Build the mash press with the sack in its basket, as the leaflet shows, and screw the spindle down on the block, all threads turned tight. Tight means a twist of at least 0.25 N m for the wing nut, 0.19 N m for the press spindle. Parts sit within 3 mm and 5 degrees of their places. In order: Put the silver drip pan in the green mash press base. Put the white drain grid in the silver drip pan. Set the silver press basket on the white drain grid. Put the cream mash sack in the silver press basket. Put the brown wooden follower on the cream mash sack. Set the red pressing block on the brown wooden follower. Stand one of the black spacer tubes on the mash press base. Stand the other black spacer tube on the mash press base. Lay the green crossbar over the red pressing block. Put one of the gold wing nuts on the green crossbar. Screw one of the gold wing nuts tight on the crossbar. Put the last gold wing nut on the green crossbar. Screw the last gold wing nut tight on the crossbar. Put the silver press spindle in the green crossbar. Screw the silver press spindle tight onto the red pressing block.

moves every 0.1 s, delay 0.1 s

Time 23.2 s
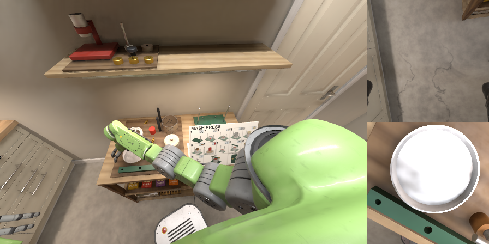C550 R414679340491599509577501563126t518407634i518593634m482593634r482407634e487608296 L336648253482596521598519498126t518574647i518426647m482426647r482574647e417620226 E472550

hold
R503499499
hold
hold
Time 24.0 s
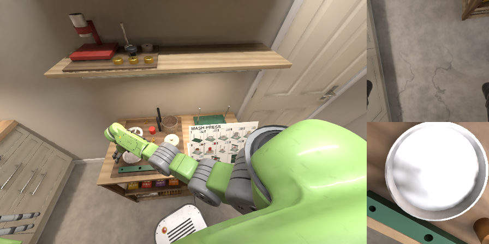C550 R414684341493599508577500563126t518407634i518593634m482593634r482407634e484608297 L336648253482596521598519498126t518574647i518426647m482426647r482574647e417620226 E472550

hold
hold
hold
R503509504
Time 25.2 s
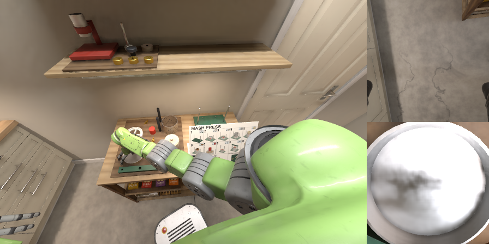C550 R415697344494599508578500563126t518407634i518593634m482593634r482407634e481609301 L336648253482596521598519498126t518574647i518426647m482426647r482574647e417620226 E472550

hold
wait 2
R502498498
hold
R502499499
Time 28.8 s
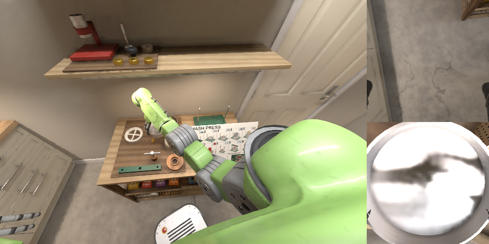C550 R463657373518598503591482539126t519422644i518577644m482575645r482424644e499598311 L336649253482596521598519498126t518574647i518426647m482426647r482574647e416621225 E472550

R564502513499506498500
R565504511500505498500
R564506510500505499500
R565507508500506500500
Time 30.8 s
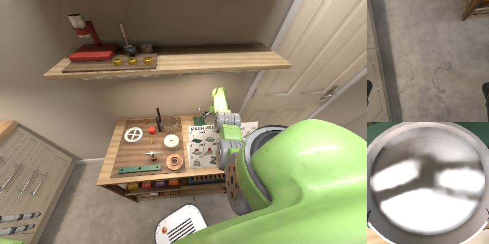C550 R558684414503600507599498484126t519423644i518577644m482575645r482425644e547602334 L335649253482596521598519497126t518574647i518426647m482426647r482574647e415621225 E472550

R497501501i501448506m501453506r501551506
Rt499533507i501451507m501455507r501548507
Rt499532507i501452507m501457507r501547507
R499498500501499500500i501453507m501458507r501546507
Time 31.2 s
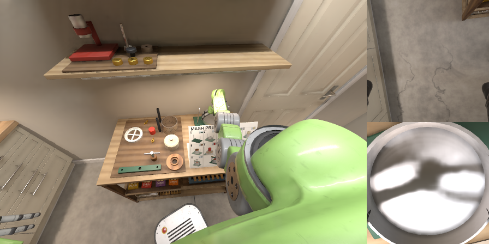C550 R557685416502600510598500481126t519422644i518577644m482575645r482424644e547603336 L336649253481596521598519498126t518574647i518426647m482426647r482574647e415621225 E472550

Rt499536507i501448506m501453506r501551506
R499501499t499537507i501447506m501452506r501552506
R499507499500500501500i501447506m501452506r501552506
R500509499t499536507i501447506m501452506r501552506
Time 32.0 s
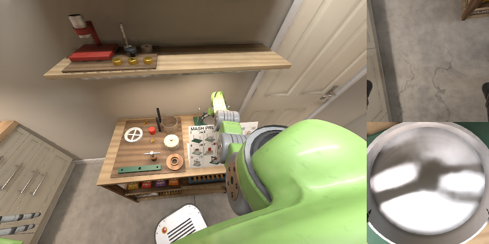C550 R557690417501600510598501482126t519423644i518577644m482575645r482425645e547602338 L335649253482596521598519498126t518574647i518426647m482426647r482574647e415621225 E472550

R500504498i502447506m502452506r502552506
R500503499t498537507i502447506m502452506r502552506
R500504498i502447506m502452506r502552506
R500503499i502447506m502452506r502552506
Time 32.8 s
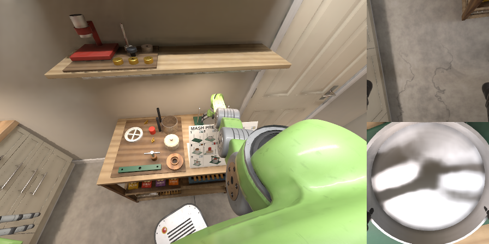C550 R557693417501599510598501481126t518423644i518577644m482573646r482427646e548601341 L336648254482596521598519498126t518574647i518426647m482426647r482574647e416621227 E472550

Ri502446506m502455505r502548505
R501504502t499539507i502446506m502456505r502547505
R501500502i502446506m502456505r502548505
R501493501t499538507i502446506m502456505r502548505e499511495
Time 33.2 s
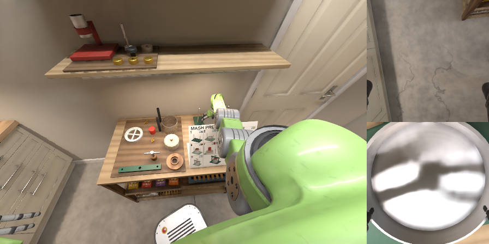C550 R557694417501599510598501481126t518422644i518577644m482573646r482427646e548601341 L335649254482596521598519497126t518574647i518426647m482426647r482574647e415621227 E472550

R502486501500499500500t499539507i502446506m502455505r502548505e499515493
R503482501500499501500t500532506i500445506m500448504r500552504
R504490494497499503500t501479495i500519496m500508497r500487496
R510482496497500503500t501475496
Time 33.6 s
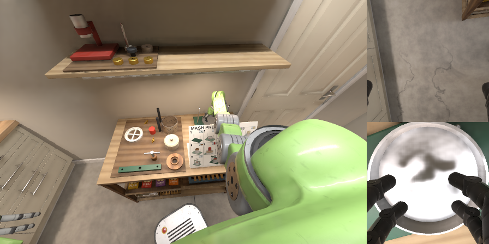C550 R557687417500599510598502482056t518456651i518528651m482531651r482471651e547606337 L335649254482596521598519498126t518574647i518426647m482426647r482574647e415621226 E472550

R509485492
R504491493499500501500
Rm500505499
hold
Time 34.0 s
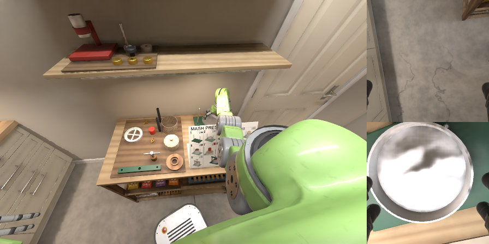C550 R560683415497600508598504482119t518432647i518567647m482567647r482434647e549607335 L335648253481596521598519498126t518574647i518426647m482426647r482574647e415621225 E472550

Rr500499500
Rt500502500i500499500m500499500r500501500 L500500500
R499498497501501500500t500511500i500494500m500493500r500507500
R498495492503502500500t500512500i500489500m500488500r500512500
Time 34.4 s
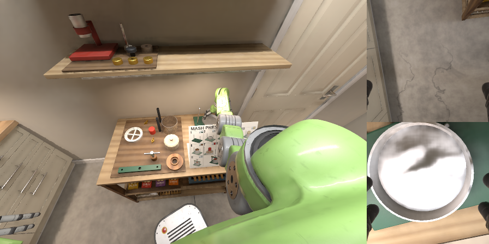C550 R560683415497600508598504481118t518433647i518567647m482567647r482433647e550606335 L335648253482596521598519497126t518574647i518426647m482426647r482574647e415621225 E472550

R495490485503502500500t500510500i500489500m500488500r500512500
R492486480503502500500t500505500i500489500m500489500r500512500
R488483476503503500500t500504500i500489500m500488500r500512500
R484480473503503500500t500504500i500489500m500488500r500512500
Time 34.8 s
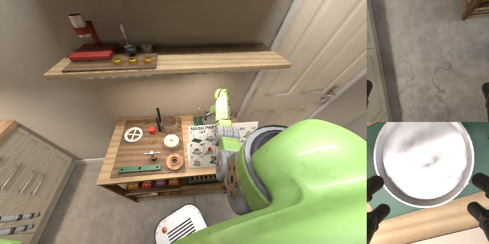C550 R557678409498599513597505478092t518446647i518554647m482553647r482448647e547615326 L335648253481596521598519498126t518574647i518426647m482426647r482574647e415621225 E472550

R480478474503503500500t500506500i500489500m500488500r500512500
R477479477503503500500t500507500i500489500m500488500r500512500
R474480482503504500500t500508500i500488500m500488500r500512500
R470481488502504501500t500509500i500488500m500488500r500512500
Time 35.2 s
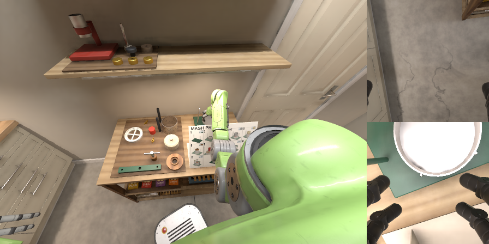C550 R548669399499598519596506474072t518453647i518541647m482539647r482462647e543622313 L335648253482596521598519498126t518574647i518426647m482426647r482574647e415621226 E472550

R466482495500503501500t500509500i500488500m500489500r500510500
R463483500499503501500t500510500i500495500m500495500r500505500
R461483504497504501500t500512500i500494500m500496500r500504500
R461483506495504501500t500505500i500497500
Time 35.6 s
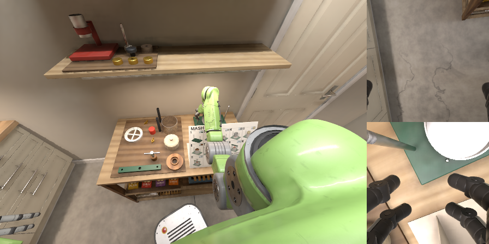C550 R532661397499598520595507468049t518464647i518530647m482528647r482472647e537622310 L335648253482596521598519498126t518574647i518426647m482426647r482574647e415621226 E472550

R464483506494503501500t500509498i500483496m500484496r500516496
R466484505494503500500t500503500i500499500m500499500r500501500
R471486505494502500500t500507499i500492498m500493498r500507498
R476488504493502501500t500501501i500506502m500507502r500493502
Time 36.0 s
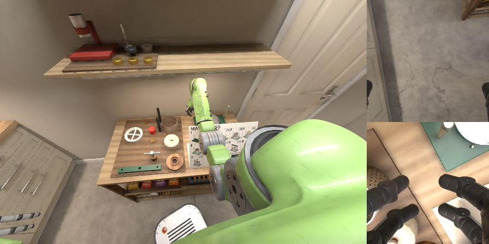C550 R516654400500599511593504463032t518473646i518521646m482521645r482480645e530614318 L336648253482596521598519498126t518574647i518426647m482426647r482574647e416621225 E472550

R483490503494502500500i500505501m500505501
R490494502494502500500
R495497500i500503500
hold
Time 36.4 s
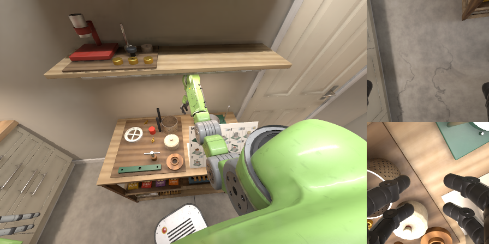C550 R510651401500600501592501460036t518474647i518525647m482525647r482475647e526606326 L336648253482596521598519498126t518574647i518426647m482426647r482574647e416621225 E472550

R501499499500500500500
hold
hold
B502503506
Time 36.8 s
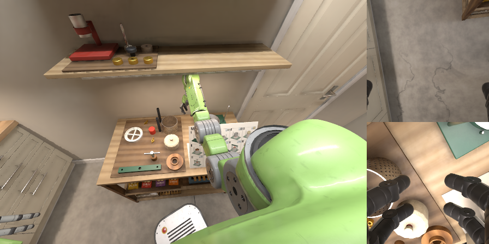C550 R509651401500600501592500460036t518474647i518526647m482526647r482475647e525605327 L336648253482596521598519498126t518574647i518426647m482426647r482574647e416621225 E472550

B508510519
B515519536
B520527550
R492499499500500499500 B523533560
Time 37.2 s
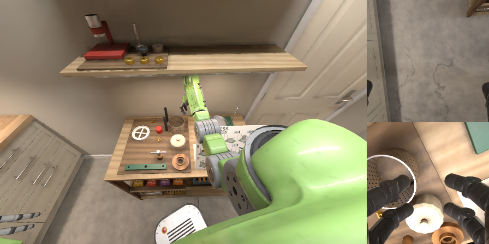C550 R508651401499600501592501460036t518474647i518526647m482526647r482475647e525605326 L334647253481596520598520498126t518574647i518426647m482426647r482574647e414621227 E472550

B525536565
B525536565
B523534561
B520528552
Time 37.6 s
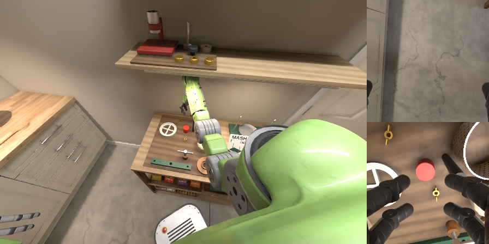C550 R510651401500600501592500460036t518474647i518526647m482526647r482475647e532605324 L336649252482596520598519497126t518574647i518426647m482426647r482574647e420621226 E472550

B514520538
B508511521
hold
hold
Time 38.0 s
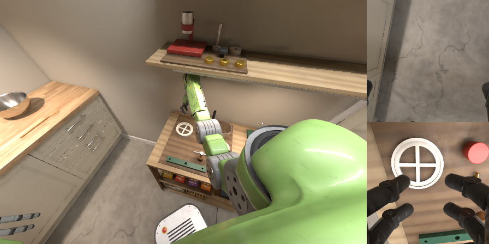C550 R511651401501600501592500460036t518474647i518526647m482526647r482475647e529605326 L337649253482596521598519498126t518574647i518426647m482426647r482574647e419621226 E472550

hold
hold
hold
hold
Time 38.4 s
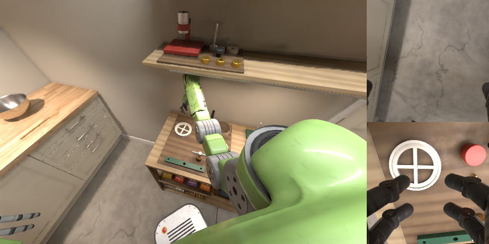C550 R509651401500600501592501460036t518474647i518526647m482526647r482475647e524605326 L335648253481596521598520498126t518574647i518426647m482426647r482574647e414621225 E472550

hold
hold
hold
hold
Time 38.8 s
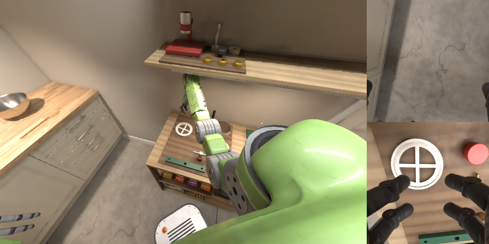C550 R510651401500600501592500460036t518474647i518526647m482526647r482475647e526605327 L336649253482596521598519497126t518574647i518426647m482426647r482574647e416621226 E472550

E493500
E471499
E439497
E409495
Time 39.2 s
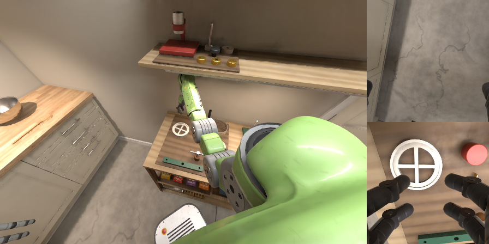C550 R498651401500600501594501466036t518474647i518526647m482526647r482475647e519605328 L334648242480596519598519504126t518574647i518426647m482426647r482574647e416621220 E468550

E393494
E397494
E421495
hold
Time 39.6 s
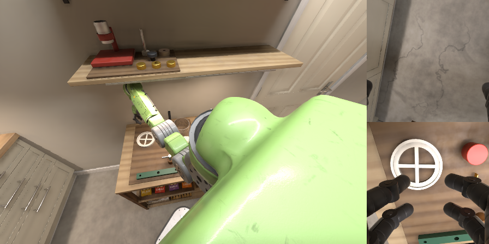C549 R427652384499600501600500509036t518474647i518526647m482526647r482475647e477606327 L345649171474596509587519545126t518574647i518426647m482426647r482574647e429621185 E443548

hold
hold
hold
hold
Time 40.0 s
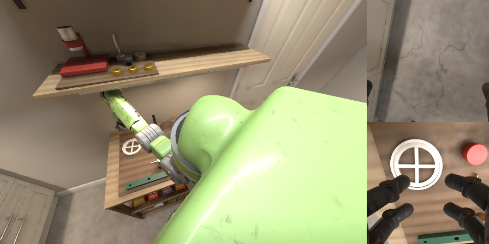C548 R411652375499600501598500519036t518474647i518526647m482526647r482475647e466606323 L353649154473596506582519554126t518574647i518426647m482426647r482574647e434622178 E437548

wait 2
R499510496
R495523492500501500500
R493537490
R491547489500501501500
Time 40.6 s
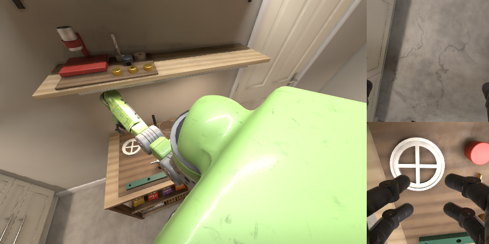C548 R409657374500600500598500519036t518474647i518526647m482526647r482475647e466608322 L353649154473596506582519554126t518574647i518426647m482426647r482574647e434622178 E437548

R490552488500502501500
R490552489
R494545493500501500500
R498535496
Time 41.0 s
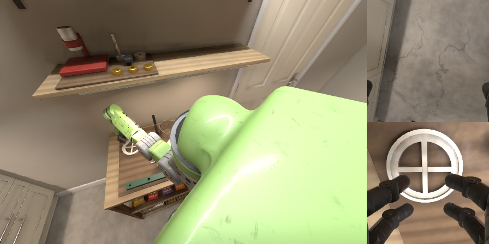C548 R405679369500600500599500517036t518474647i518526647m482526647r482475647e465616320 L353649154473596506582519554126t518574647i518426647m482426647r482574647e434622178 E437548

R501519499
hold
R501499500
hold
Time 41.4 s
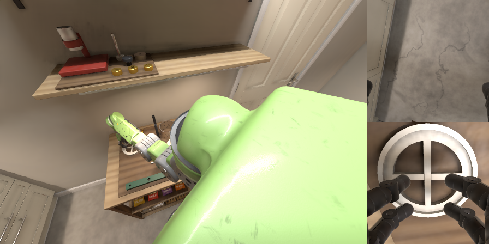C548 R404689368500600500599500516036t518474647i518526647m482526647r482475647e464617320 L353649154473596506582519554126t518574647i518426647m482426647r482574647e434622178 E437548

R501501500
R501508504
R501516507
R501518505
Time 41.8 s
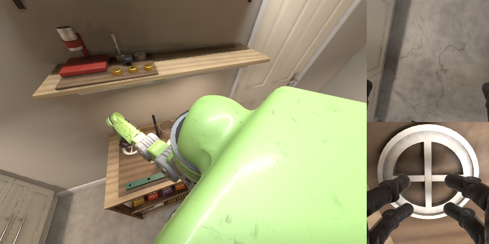C548 R404690369500600500599500517036t518474647i518526647m482526647r482475647e463617320 L353649154473596506582519554126t518574647i518426647m482426647r482574647e434622178 E437548

R502517502501500501500
R502514500
R501510499
R501505499
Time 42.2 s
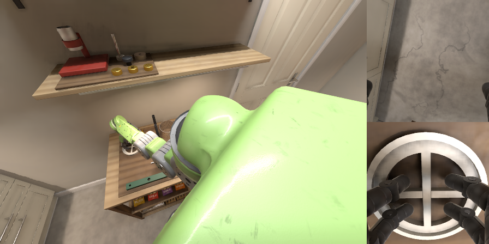C548 R404698370500600500599500516036t518474647i518526647m482526647r482475647e462616322 L353649154473596506582519554126t518574647i518426647m482426647r482574647e434622177 E437548

hold
Rr500499500
hold
Rt500504500i500497500m500497500r500503500
Rt500506500i500495500m500495500r500505500
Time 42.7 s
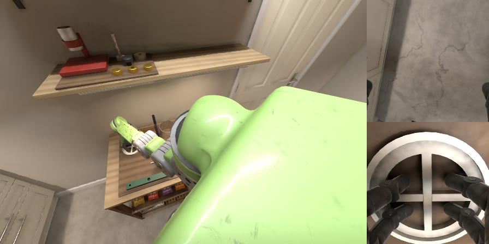C548 R404700370499600500599500516036t518474647i518526647m482526647r482475647e462616322 L353649154473596506582519554126t518574647i518426647m482426647r482574647e434622178 E437548

Rt500506500i500495500
Rt500506500i500495500m500495500r500505500
Rt500506500i500495500m500495500r500505500
Rt500506500i500495500m500495500r500505500
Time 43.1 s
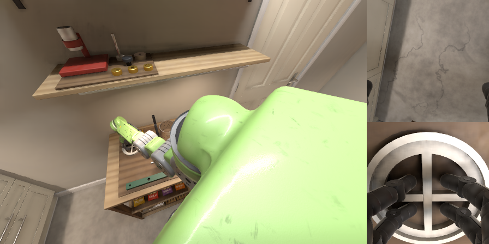C548 R404700370499600500599500516023t518482647i518521647m482521647r482479647e462616322 L353649154473596506582519554126t518574647i518426647m482426647r482574647e434622178 E437548

Rt500506500i500495500m500495500r500505500
Rt500506500i500495500m500495500r500505500
Rt500506500i500495500m500495500r500505500
Rt500506500i500495500m500495500r500505500
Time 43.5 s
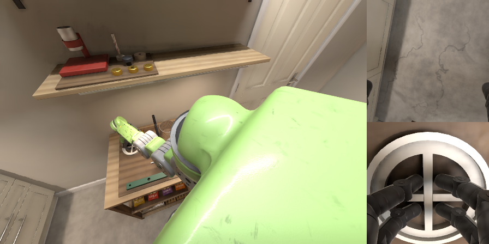C548 R404700370499600500599501516010t518489647i518515647m482515647r482485647e462616322 L353649154473596506582519554126t518574647i518426647m482426647r482574647e434622178 E437548

Rt500501500i500495500m500495500r500505500
Ri500500499m500499500r500505500
Rt500500499i500500499r500506500
Rt500514494i500483493m500484493r500516493
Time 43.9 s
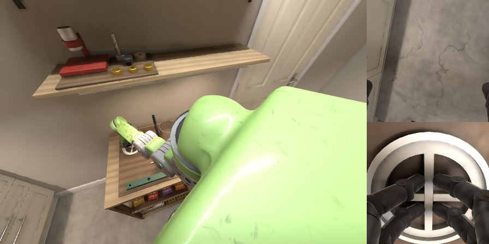C548 R404700370499600501599501516008t518490648i518514647m482513647r482489647e462616322 L353649154473596506582519554126t518574647i518426647m482426647r482574647e434622178 E437548

Rt500525487i500466482m500468482r500530482
Rt500532480i500457471m500457470r500540470
hold
Rm500459471
R501497500
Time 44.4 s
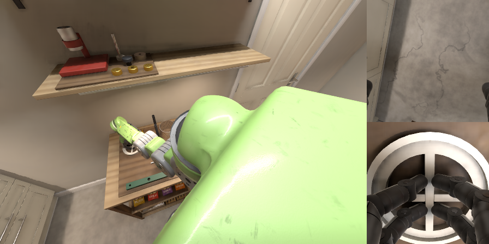C548 R404700370499600501599500516003t518493646i518512646m482511646r482492646e462616322 L353649154473596506582519554126t518574647i518426647m482426647r482574647e434622178 E437548

R501488500i500458471r500538472
R502475499
R505462497
R508452494
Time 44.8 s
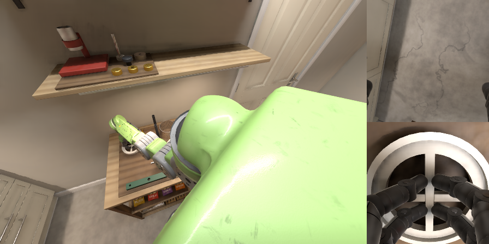C548 R404695370499600501599501516003t518493646i518512646m482511646r482492646e463617321 L353649154473596506582519554126t518574647i518426647m482426647r482574647e434621177 E437548

R513444490
R517440487
R518441486
R517444486
